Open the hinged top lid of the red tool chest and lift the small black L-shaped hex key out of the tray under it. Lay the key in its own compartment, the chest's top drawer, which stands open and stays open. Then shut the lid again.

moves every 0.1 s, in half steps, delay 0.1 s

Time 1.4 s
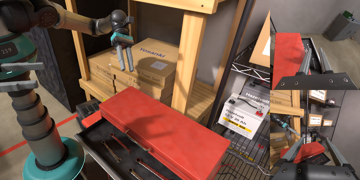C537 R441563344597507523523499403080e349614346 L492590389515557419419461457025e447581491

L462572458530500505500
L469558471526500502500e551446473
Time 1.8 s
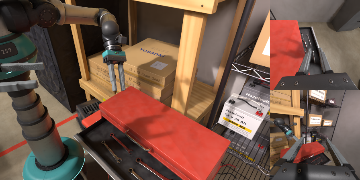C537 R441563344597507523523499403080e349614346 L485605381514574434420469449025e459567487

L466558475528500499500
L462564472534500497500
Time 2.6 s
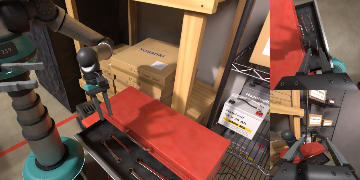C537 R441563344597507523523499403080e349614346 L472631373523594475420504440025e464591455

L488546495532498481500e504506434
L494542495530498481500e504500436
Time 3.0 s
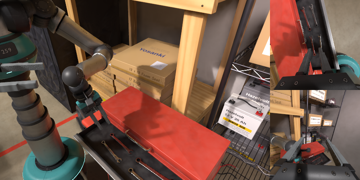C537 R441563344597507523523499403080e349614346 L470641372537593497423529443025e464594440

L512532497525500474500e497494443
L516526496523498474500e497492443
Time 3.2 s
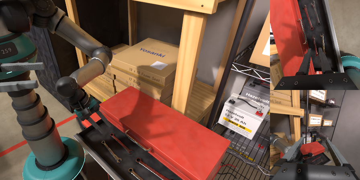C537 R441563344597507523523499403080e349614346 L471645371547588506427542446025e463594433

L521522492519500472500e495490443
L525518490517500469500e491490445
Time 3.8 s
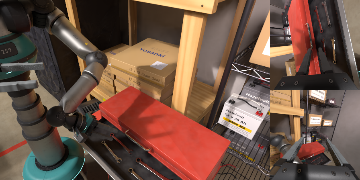C537 R441563344597507523523499403080e349614346 L480650368573564523448575458025e460591414

L527502487511502473500e479492452
L523502488508502477500e480494460
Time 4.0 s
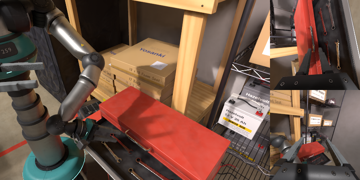C537 R441563344597507523523499403080e349614346 L483650367580553526457582463025e458589409

L517500490506500482500e481496470
L511498493503500488500e486498481
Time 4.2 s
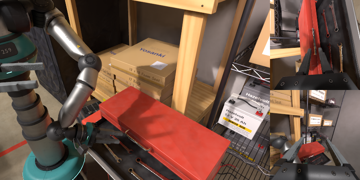C537 R441563344597507523523499403080e349614346 L486650366585546527464587465025e456589404

hold
L502500500
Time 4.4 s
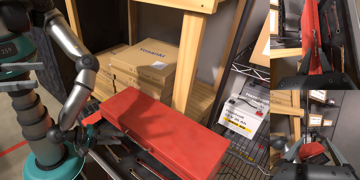C537 R441563344597507523523499403080e349614346 L487650365586542527467588466025e454588402

hold
hold
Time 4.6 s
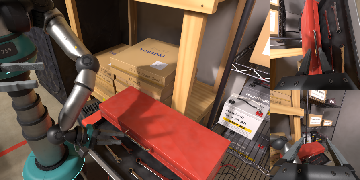C537 R441563344597507523523499403080e349614346 L487650365586542527467588466025e454588402

hold
L514510505e502496498
L527520511502500500500e506492499
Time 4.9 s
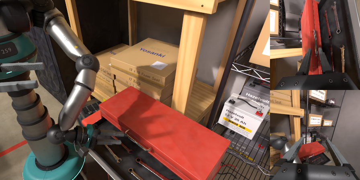C537 R441563344597507523523499403080e349614346 L487650365586543527467588466025e454588402

L537522516e508490499
L539522516e508490499
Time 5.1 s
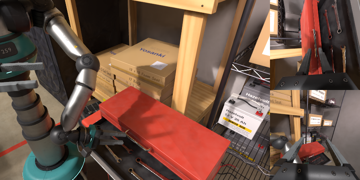C537 R441563344597507523523499403080e349614346 L490652366586542528467588467025e455588401

L537520514e506490499
L531518509e502492496
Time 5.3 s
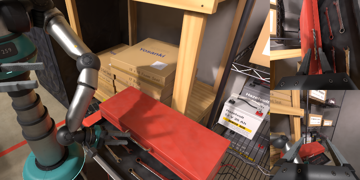C537 R441563344597507523523499403080e349614346 L494654368586542528467589467025e455586401

L522512506e502494498
L514508505
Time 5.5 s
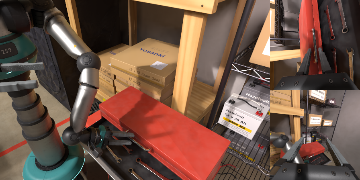C537 R441563344597507523523499403080e349614346 L498656369586542528467588467025e456586401

L508504503
hold
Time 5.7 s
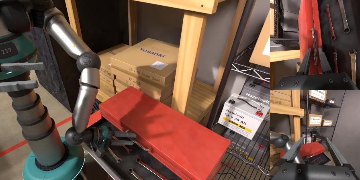C537 R441563344597507523523499403080e349615346 L499657370586542528467588467025e456586401

hold
hold
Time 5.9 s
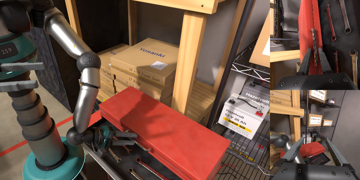C537 R441563344597507523523499403080e349615346 L500657370586542528467588467025e456586401

hold
L500500500500500500474
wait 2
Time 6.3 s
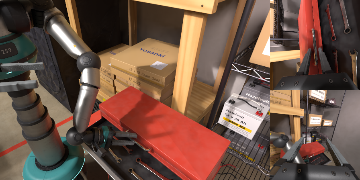C537 R441563344597507523523499403080e349615346 L499657370586542528467588467025e456586401

hold
hold
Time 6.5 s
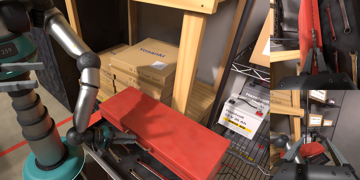C537 R441563344597507523523499403080e349615346 L499657369586543527467588467010e456586401

hold
L500496500
L498484500500500502500
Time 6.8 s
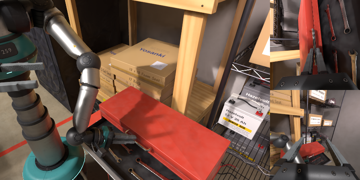C537 R441563344597507523523499403080e349615346 L499657369586542528467588466009e456586401

L498468500498500504500e524466500
L502448502495500506500e539444508
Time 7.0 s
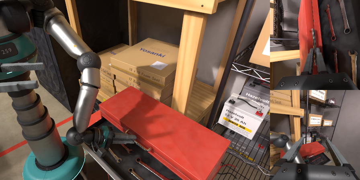C537 R441563344597507523523499403080e349615346 L499657369586543527467588466009e457585401

L505430507493502507500
L513414513491502509500
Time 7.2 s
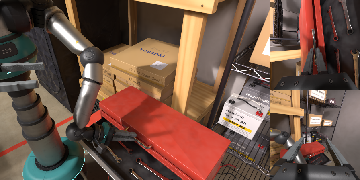C537 R441563344597507523523499403080e349614346 L500652370585546527465586463010e461579402

L520402520489502511500
L528400527489500511500
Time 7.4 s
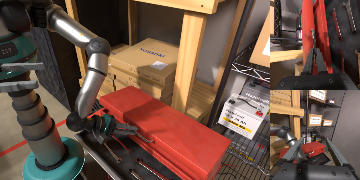C537 R441563344597507523523499403080e349614346 L501643371583550524461583460010e467572407

L533404531489500511500
L539412538489500511500
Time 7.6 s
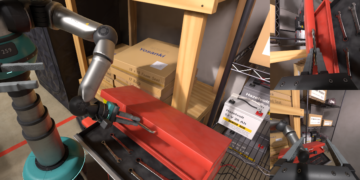C537 R441563344597507523523499403080e349614346 L504633374580556522457579456010e473563414

L544416542489500511500
L550422547489500511500
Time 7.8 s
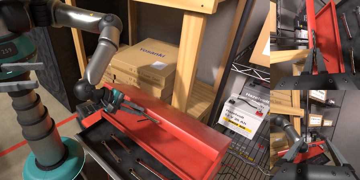C537 R441563344597507523523499403080e349614346 L508624378577561519453574452010e477556424

L555428552489500511500
L559436556487502511500
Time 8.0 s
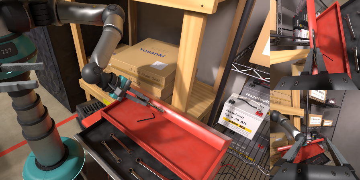C537 R441563344597507523523499403080e349614346 L512616383574565516450570449010e479550434

L563442558487502511500
L566450563489500511500
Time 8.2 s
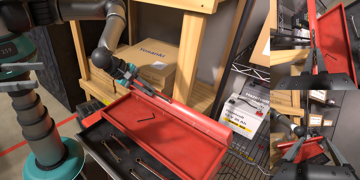C537 R441563344597507523523499403080e349614346 L518609389571570512446564445010e479546446

L568458565489500511500
L570468565487500509500
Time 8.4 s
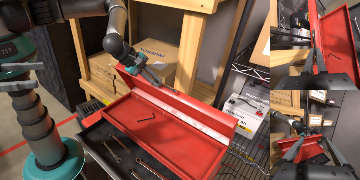C537 R441563344597507523523499403080e349614346 L525604396567574509443559442010e478545456

L572476567487500509500
L567484561489500509500
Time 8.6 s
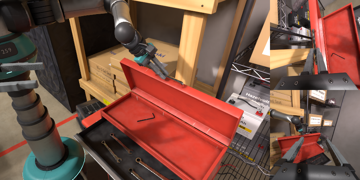C537 R441563344597507523523499403080e349614346 L532601404563577505441553439009e475544464

L557490552491500507500
L545496538493500505500
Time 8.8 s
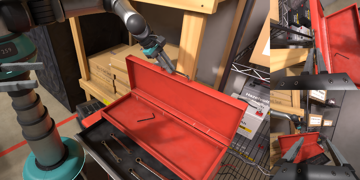C537 R441563344597507523523499403080e349614346 L539599411560580501438547437009e473545470

L534496527494502503500
L523496516496502502500
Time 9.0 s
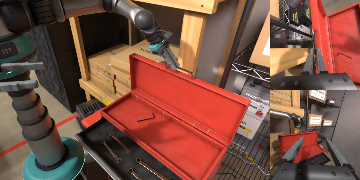C537 R441563344597507523523499403080e349614346 L544599416557582499437543436009e472545472

L515496509
hold
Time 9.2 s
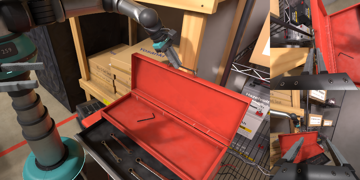C537 R441563344597507523523499403080e349614346 L547600419556583498436541435009e472545473

L502494496
hold
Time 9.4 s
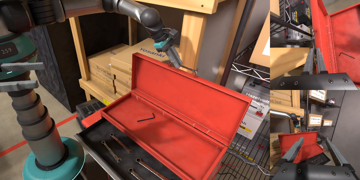C537 R441563344597507523523499403080e349614346 L548600420556583498436541435009e472546473

hold
L503498494498500498512
hold
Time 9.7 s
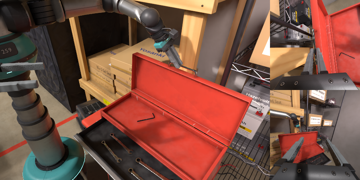C537 R441563344597507523523499403080e349614346 L548600420556583498436541435009e472546473

hold
hold
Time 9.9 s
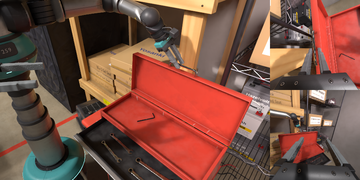C537 R441563344597507523523499403080e349614346 L548599419557582497437541434021e472545473

L492496501
L482478502
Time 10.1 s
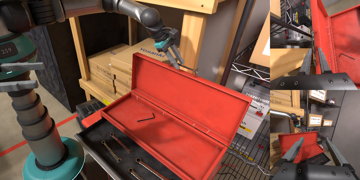C537 R441563344597507523523499403080e349614346 L548599419557582497437541435021e472546473

L465468493
L446470477498496500500
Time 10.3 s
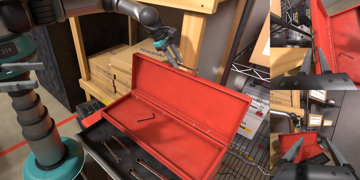C537 R441563344597507523523499403080e349614346 L546597419557582497437541435021e471545474

L439496470494488499500
L446532473488478499500
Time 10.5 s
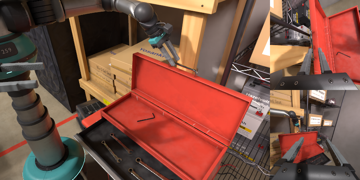C537 R441563344597507523523499403080e349614346 L541594417557582497437541434021e471545475

L458562482484470498500
L467572489484468496500e505510488
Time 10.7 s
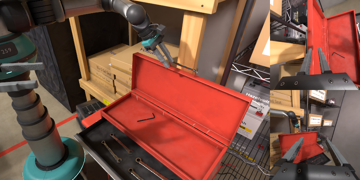C537 R441563344597507523523499403080e349614346 L535596414558582498443539427021e471546475

L471574493484466496500e506510484
L474574494482466496500e510512483
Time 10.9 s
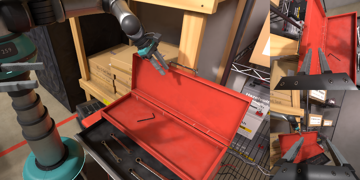C537 R441563344597507523523499403080e349614346 L531604412559581501453535419021e471547474

L474574494482468498500e510514479
L474572496482468498500
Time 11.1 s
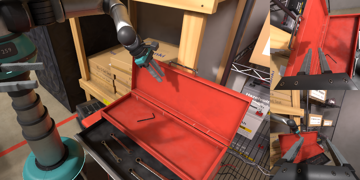C537 R441563344597507523523499403080e349614346 L528612412560580503464530412021e472548472

L474572498482466496500
L474574496482466496500
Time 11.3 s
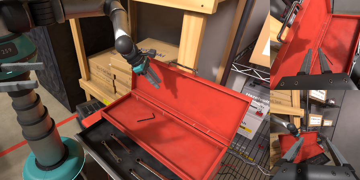C537 R441563344597507523523499403080e349615346 L526620411560580505476525406021e474550469

L474574496482466496500
L474574496482466496500
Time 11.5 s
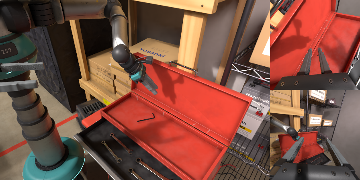C537 R441563344597507523523499403080e349614346 L523628411561579508488519403021e475553466

L474574498482468498500
L474576498482468498500
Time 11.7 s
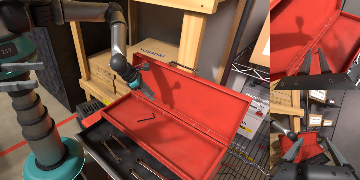C537 R441563344597507523523499403080e349614346 L520636410561579511501513401021e476557462

L478576496484470496500e504536458
L482576496488478497500
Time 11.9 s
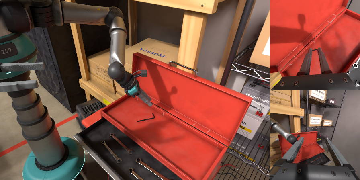C537 R441563344597507523523499403080e349614346 L517645410560579513513506401021e476561458

L488566497492486499500
L494550499
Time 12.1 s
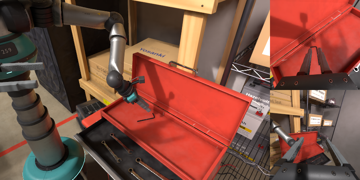C537 R441563344597507523523499403080e349614346 L516653410560578515522501402021e476565454

L498530500
L500512500
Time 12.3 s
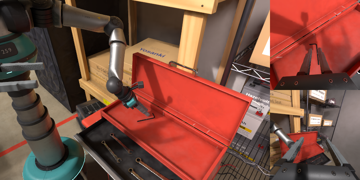C537 R441563344597507523523499403080e349614346 L515659410560579515525500403021e476568451

L500502500500500500500
hold
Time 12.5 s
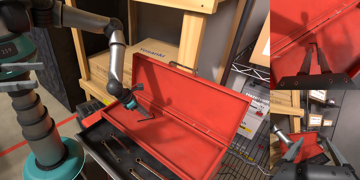C537 R441563344597507523523499403080e349614346 L515661410560579515525500403021e476569451

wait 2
L500502498
L504504496500498500500
L506508497
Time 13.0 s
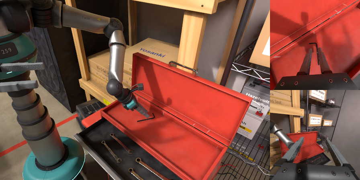C537 R441563344597507523523499403080e349614346 L515661410560579515525500403021e476569451

L504508496
L504508498
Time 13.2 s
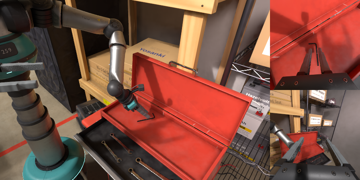C537 R441563344597507523523499403080e349614346 L516661409560579516526500403021e476570450

L504508496500498500500
L504510496
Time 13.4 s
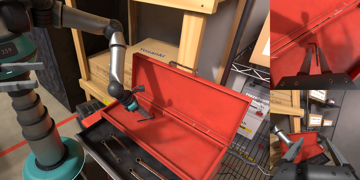C537 R441563344597507523523499403080e349614346 L516662409560579516526500403021e476570449

L502510498
L502510500
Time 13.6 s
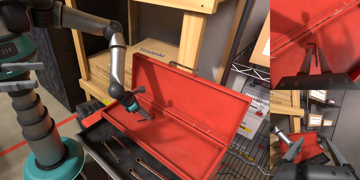C537 R441563344597507523523499403080e349614346 L517663408560579516527500404021e476571448

L500510500
L500512500
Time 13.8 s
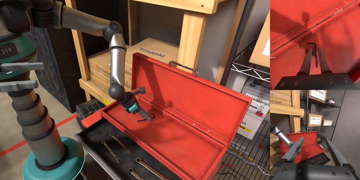C537 R441563344597507523523499403080e349614346 L517664408560579516527500404021e475572447

L500512500
L500510500
